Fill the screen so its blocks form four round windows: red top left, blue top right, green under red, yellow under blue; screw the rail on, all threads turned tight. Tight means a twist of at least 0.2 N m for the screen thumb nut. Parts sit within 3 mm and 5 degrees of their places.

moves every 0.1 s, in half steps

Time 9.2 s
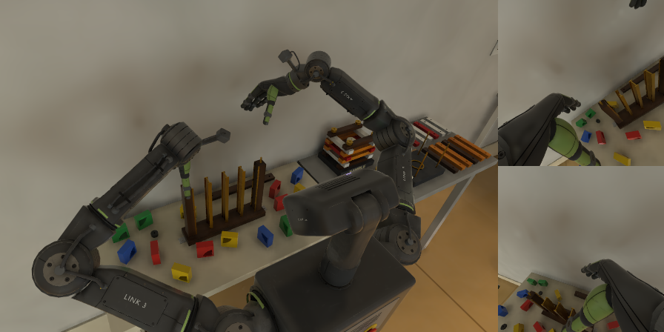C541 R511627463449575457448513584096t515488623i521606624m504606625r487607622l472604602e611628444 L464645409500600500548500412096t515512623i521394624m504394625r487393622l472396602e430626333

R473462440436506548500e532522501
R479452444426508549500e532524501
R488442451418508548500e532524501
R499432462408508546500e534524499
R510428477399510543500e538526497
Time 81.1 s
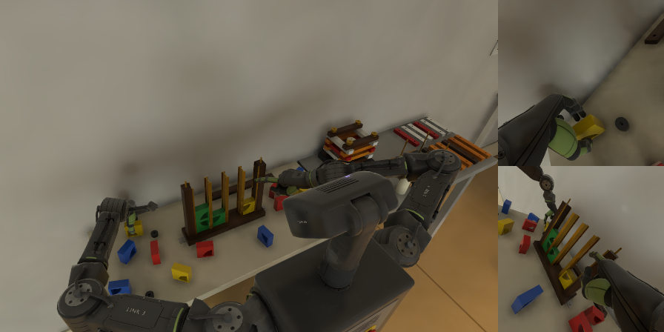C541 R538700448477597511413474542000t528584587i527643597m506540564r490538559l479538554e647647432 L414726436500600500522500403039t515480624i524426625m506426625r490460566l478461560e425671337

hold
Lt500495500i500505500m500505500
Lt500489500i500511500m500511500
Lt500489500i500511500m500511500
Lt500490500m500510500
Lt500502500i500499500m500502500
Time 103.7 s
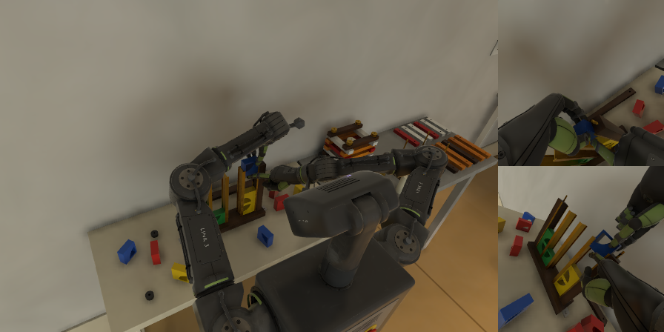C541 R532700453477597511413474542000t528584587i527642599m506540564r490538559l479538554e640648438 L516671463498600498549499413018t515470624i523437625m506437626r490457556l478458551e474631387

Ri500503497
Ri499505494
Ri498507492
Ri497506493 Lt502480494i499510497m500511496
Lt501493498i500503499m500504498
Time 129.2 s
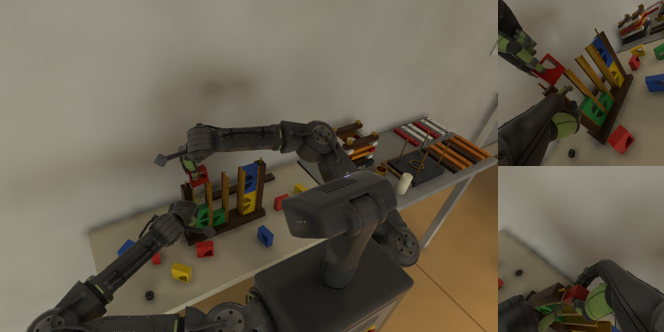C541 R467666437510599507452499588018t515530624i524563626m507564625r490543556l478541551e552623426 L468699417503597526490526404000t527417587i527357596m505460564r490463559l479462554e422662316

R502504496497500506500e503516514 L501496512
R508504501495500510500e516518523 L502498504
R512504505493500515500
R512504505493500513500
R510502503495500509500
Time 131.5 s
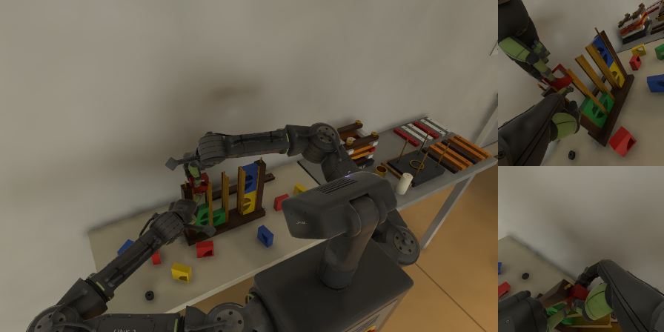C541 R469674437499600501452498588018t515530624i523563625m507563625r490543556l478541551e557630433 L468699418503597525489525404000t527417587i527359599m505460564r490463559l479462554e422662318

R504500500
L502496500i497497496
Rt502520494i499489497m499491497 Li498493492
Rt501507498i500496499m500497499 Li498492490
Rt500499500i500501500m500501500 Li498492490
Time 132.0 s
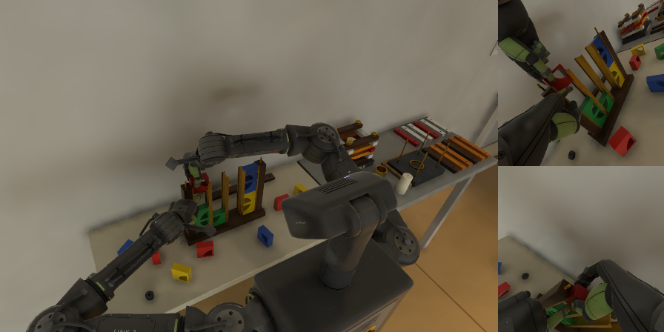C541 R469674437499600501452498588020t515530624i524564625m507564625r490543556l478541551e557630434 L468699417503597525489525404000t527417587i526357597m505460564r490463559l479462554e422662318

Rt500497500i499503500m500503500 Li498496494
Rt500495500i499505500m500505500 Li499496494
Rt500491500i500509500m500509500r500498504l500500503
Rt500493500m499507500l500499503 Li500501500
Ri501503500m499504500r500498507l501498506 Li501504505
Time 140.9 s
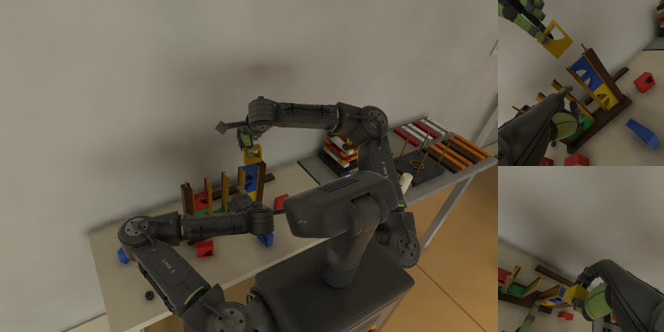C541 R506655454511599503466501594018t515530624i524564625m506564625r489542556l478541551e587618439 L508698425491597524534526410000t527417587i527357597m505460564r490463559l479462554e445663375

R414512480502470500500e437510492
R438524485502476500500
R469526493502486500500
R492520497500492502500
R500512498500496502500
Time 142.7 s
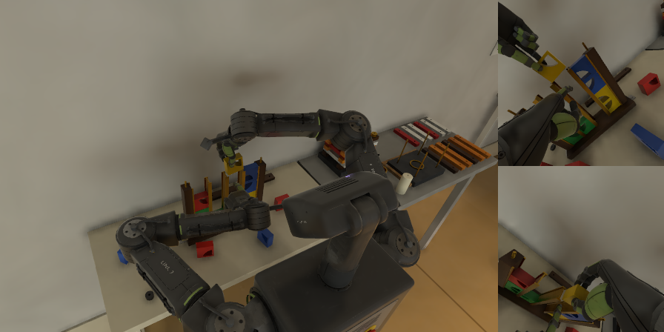C541 R494665452513599504452502588018t515530624i524564625m506564625r489542556l478541551e577623439 L505699430491597524534526410000t527417587i527357597m505460564r490463559l479462554e444663374

R498506496 L493498517
R497502494
R502502496497500506500
R506504499493500513500
R510506503493500513500
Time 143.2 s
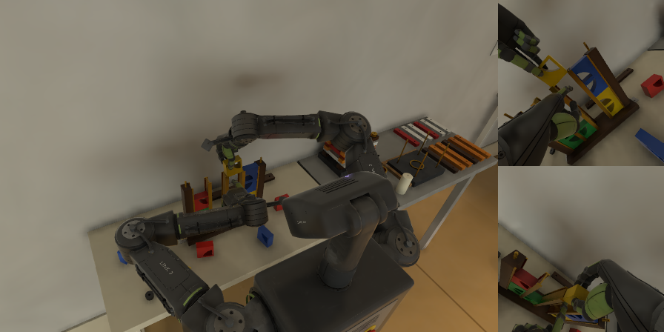C541 R494667451508600502452502588018t515530624i524564625m506564625r489542556l478541551e578625440 L504699432491597524534526410000t527417587i527357597m505460564r490463559l479462554e444664374

R512504505493500513500
R508502501
R502500500498500504500
hold
hold
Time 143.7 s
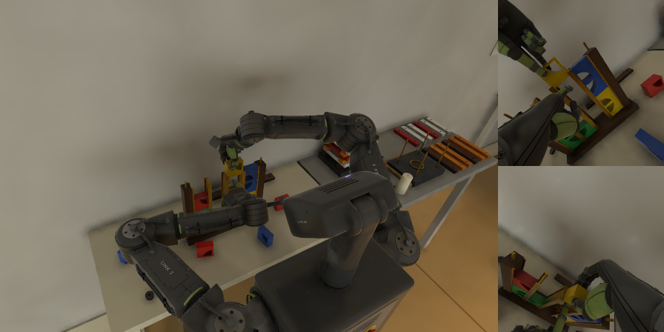C541 R495668452502600499452502588018t515530624i524564625m506564625r489542556l478541551e582627443 L504699432491597524534526410000t527417587i527357597m505460564r490463559l479462554e444664374

R502498498
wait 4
L502498500
hold
hold
L502498498
hold
R502504498
R502514498
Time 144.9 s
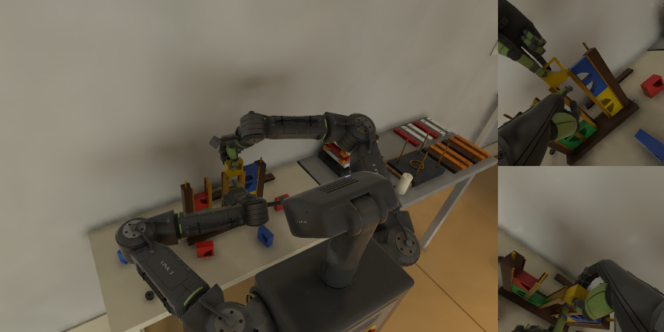C541 R495669452502600499452502588018t515530624i524564625m506564625r489542556l478541551e583627443 L504699432491597524534526410000t527417587i527357597m505460564r490463559l479462554e444664374

R500522498
R500522498
R502516498e498500500
Re500496498
R502500498 Li499497497
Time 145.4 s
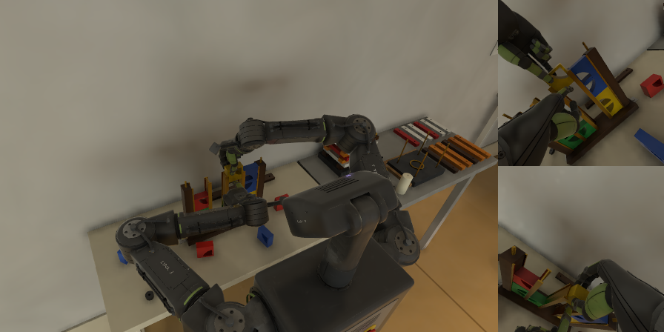C541 R495673452502600499452502588018t515530624i524564625m506564625r489542556l478541551e583628443 L504699432491597524534526410000t527417587i527358599m505460564r490463559l479462554e444664374

Li499496496
Li499495494
Rt502513496i499492498m499493497 Li499496494
Rt499500500i500499500m500499500
Rt500498500i500502500m500502500
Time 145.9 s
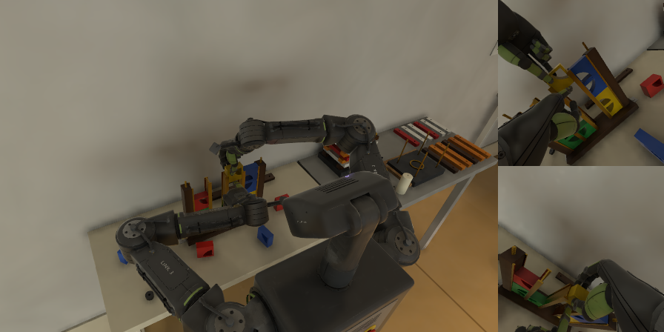C541 R495673452502600499452502588020t515529624i524564625m506564625r489542556l478541551e583628443 L504699432491597524534526410000t527417587i526356596m505460564r490463559l479462554e444664374

Rt500497500i500504500m500504500
Rt500492500i500509500m500509500r500499502l500499501 Li500497495
Rt500492500i500509500m500508500r501497503l500499504 Li501497496
Rt500494500i499505500m500505500r500499506l500499503 Li502497496
Rt500498500m500501500r500499504l501499505 Li503497496
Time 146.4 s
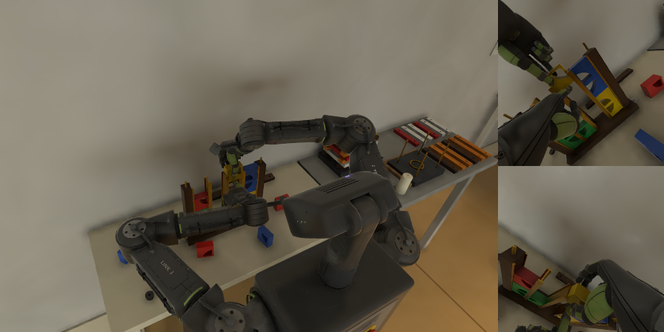C541 R495674452502600499452502588038t515521624i524574625m506573625r490540559l478540554e583628443 L504699432491597524534526410000t527417587i527355595m505460564r490463559l479462554e444664374

Rr500500503 Li503497496
Rr500500502l500500503 Li502497495
R502488498500502500500r500500502l500500502 L502508498i500497495
R504472498r500500502 L502526498i498497495e498508498
R522466494500508500500r500500502 L502546498i497497495
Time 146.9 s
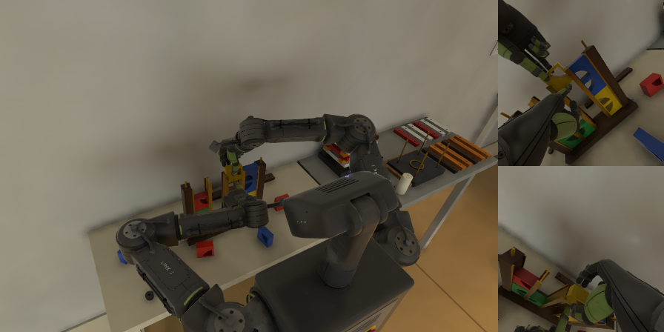C541 R495671452502600498453502588038t515520624i523573625m506573625r490540564l478540558e583627443 L505702432491597524534526410000t527417587i528352592m505460564r490463559l479462554e444664374

R551470491502518500500r500500502l501500501 L500560498i497497495
R578486491502524500500 L502568498
R596504491500528502500 L502570496i501498497
R602520493500530500500 L502572498i502499499e503538494
R600532497500530500500l500499500 L500572498i503500500e503534494
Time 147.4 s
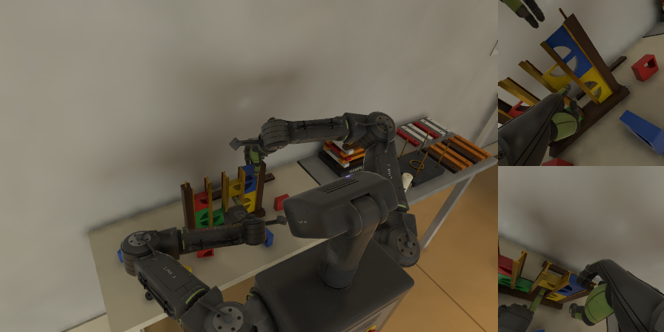C541 R516670450501600500474501597038t515520624i523573625m506573625r490540566l479540559e598625443 L505720432491597524535526410000t527417587i527351590m505460564r490463559l479462554e445675372

R595544502500528500500 L500570498i502501502e505536493
R591554504498528498500 L500570498i500502503e505538493
R585558508498530498500 L502562498
R581562511500530500500e554530501 L500550496i499500500
R579564513500530500500e554530499 L501536494i499498497
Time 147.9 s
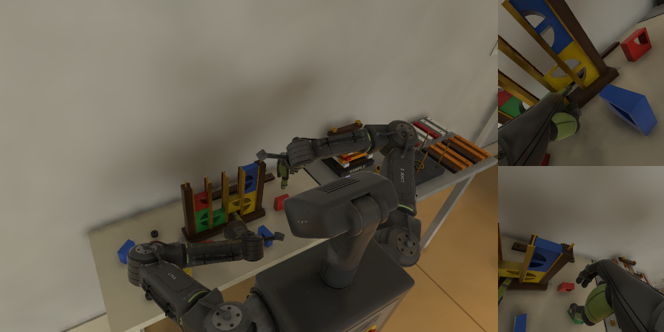C541 R541685452500600499502501600038t515520624i523573625m506573625r490540566l479539559e616632444 L505739432491597524535526410000t527417587i527354594m505460564r490463559l479462554e446685371

R579566513500528500500e556538497 L505522488i498497495
R577568513500528498500e550540496 L508510479
R575568511500528498500 L512502473i500497495
R567572510502526500500 L513496469i502497495
R555580507502524500500 L515488467500502500500i503497495
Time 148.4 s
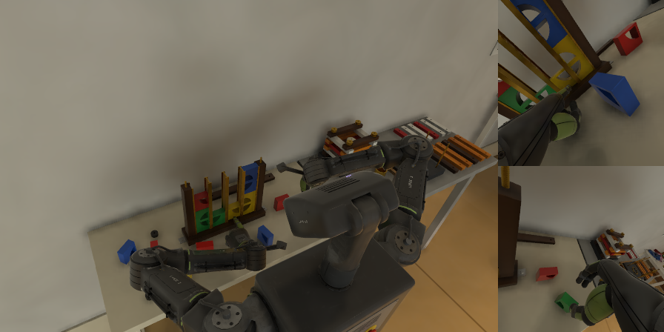C541 R562704456500600500528500596038t515520624i523573625m506573625r490540566l479539559e630644442 L507742427491597524535526410000t527417587i526353592m505460564r490463559l479462554e447688370

R539572505500520500500 L514470459500506500500i502499498
R518552502500512500500 L513448449498510500500i500500499e488476499
R506530497 L508426455496516498500i499500500e480454498
R500514498 L500416478492522499500e467436491
R500504498 L488410505488524497500e462424481
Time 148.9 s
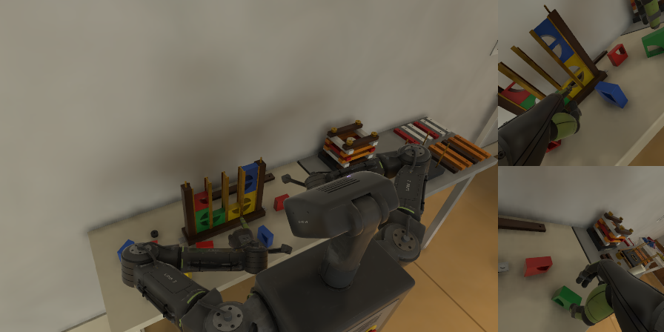C541 R568718457500600500537500593038t515520624i523573625m506573625r490540566l479539559e632651443 L510727417494597522523523405000t527417587i527354595m505460564r490463559l479462554e442680369

R500500498500502500500 L477410530486524497500e461420473
L464412529492520499500e463424463
L452418506500512498500
L440430481506504499500
L432442464512496501500i500499499
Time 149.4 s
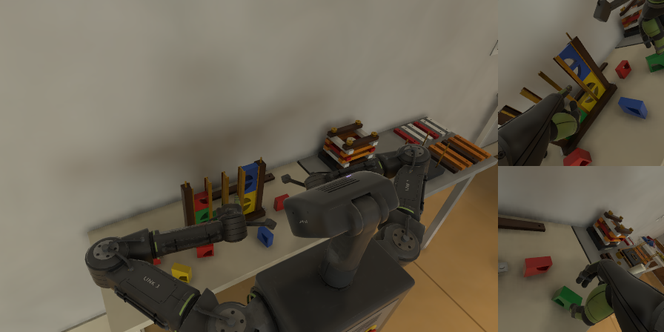C541 R568718457500600499538501593038t515520624i523573625m506573625r490540566l479539559e632651443 L499705420498598518509518402000t527417587i527354594m505460564r490463559l479462554e431662356

L439458467514494501500
L453476486510498501500
L472488501506500499500
L488496503i500501501
L498498500
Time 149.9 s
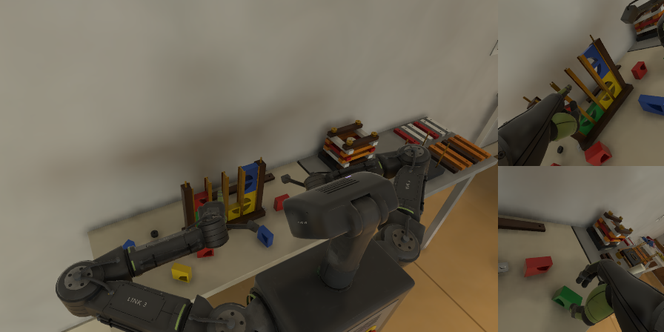C541 R568718457500600499538501593038t515520624i523573625m506573625r490540566l479539559e632651443 L488698417498596526511526404000t527417587i527354594m505460564r490463559l479462554e425661341

Li500501501
Li500502502
hold
hold
R498498498
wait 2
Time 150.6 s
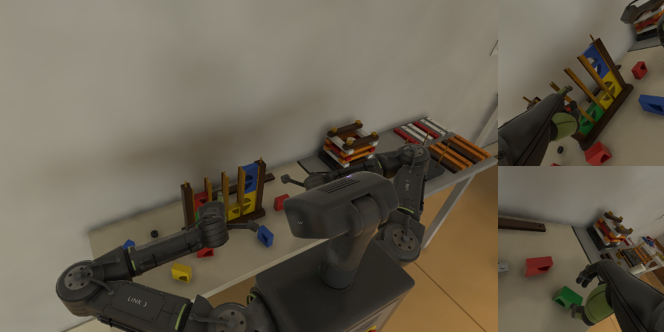C541 R567718457500600499538501593038t515520624i523573625m506573625r490540566l479539559e631651443 L488698417497597526511526404000t527417587i527356596m505460564r490463559l479462554e425661341

hold
R502510498502500500500
R504522496e492504503
R504528496
R500526498
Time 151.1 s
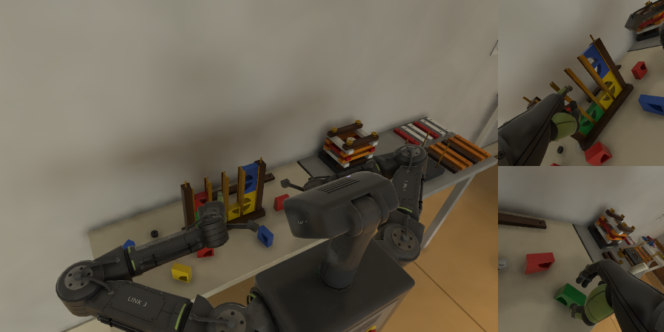C541 R568723456500600500538500592038t515520624i523573625m506573625r490540566l479539559e631652444 L488698417497597526511526404000t527417587i527356596m505460564r490463559l479462554e425661341

R500526498
R502522498
R502512498
hold
hold
hold
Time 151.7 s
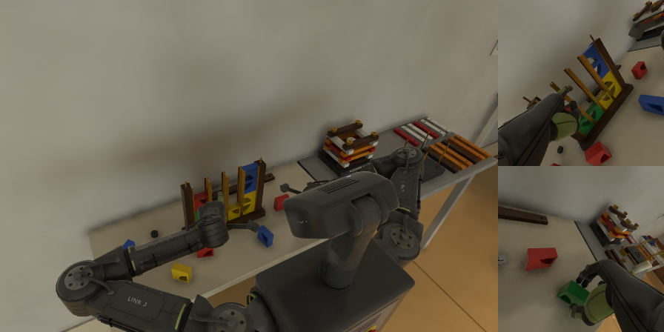C541 R568727456500600500538500593038t515520624i523573625m506573625r490540566l479539559e630654444 L488698417497597526511526404000t527417587i527356596m505460564r490463559l479462554e425661341

Rt500512500i500488500m500488500
hold
Rt500512500i500488500m500489500
Rt501505499i500498499m500498499
Rt502516494i499494497m499494496r500500498l500501498
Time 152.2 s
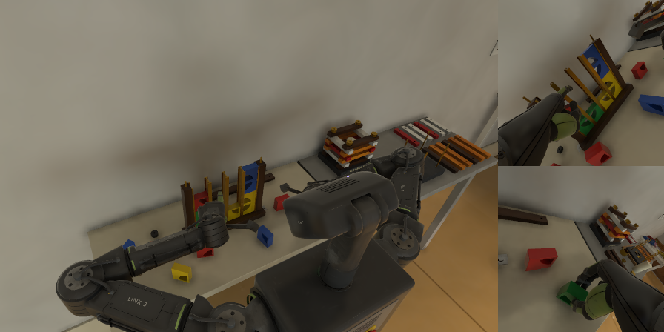C541 R568727456500600500538500593021t515528625i524564626m506564626r490540566l479539559e630654444 L488698417497597526511526404000t527417587i527356596m505460564r490463559l479462554e425661341

Rt503526490i498489495m499490494r500500497l501500497
R500490498t503526490i498488496m499488495l501501497
R500474498t503526491i498486496m500487495r500500497l501501497
R498454498500498500500r500500497
R496440498500496500500t503526490l500500498
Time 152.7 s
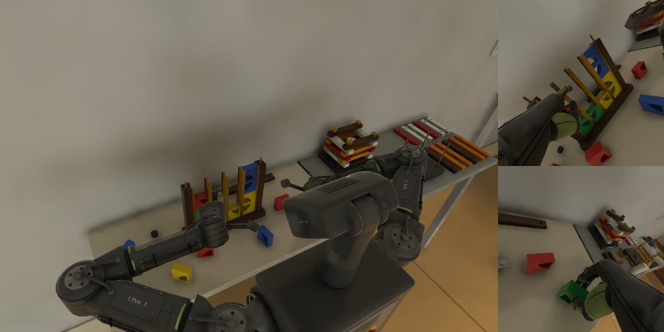C541 R567720456500600500537500593018t515531624i524564625m507564625r490540561l479540555e631652444 L488698417497597526511526404000t527417587i527356596m505460564r490463559l479462554e425661341

R484426495500492500500i498486495r500500497l500500498e497462494
R467416493500488500500
R449414489500482502500r500501497l500501498
R432420486500478502500
R422428483500476502500
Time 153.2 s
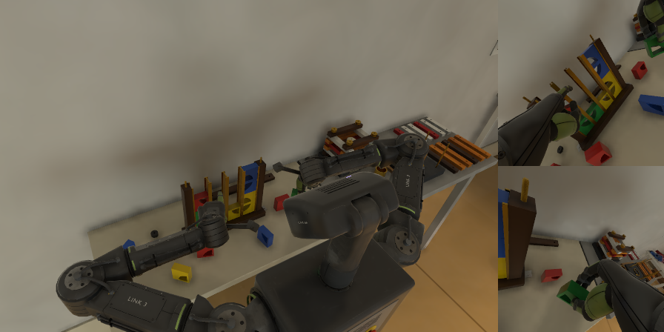C541 R554699454499600500522500598018t515531624i524564625m507564625r490541557l478541552e626642444 L488698417497597526511526404000t527417587i527356596m505460564r490463559l479462554e425661341

R418434481500476504500r500501499l500501499e442458507
R418438479500474504500e444458503
R420438477500472504500e446462501
R422436477500472504500r500501499
R422436477500472504500
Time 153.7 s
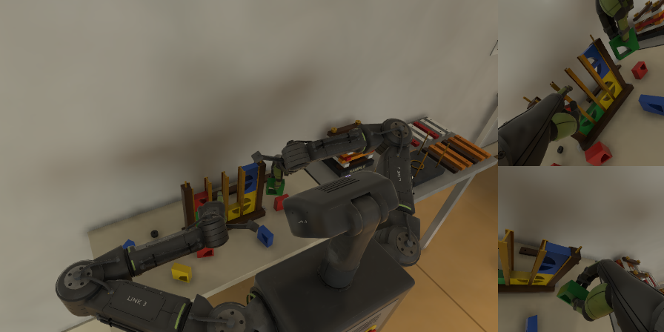C541 R531682449496600499497501600018t515531624i524564625m507564625r490542556l478542551e610631445 L488698417497597526511526404000t527417587i527356596m505460564r490463559l479462554e425661341

R420436479500472504500
R420434481501474506500
R418436485501474506500
R417438491501474506500e449476489
R415440496500476504500e445480487 L502498498
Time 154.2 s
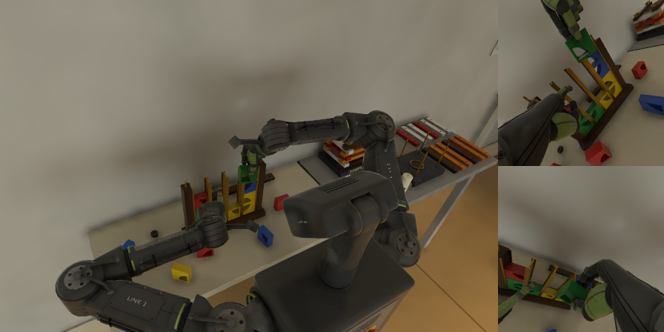C541 R508665446492600497472500596018t515531624i524564625m507564625r490542556l478542551e595624443 L488699417497597526511526404000t527417587i527356596m505460564r490463559l479462554e425661341

R414444500500476504500e441486487
R416458504499476506500e443496489
R420476507499478506500e447504493
R440498507500482504500
R468514505500488502500
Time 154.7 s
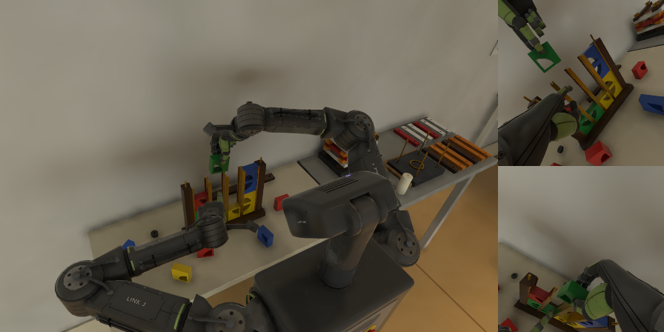C541 R487659447490599494453500588018t515531624i524564625m507564625r490542556l478542551e580623440 L488699416498597526511526404000t527417587i527356596m505460564r490463559l479462554e425661341

R490520501500494502500
R500512500
R504504500500498502500
hold
R502500500
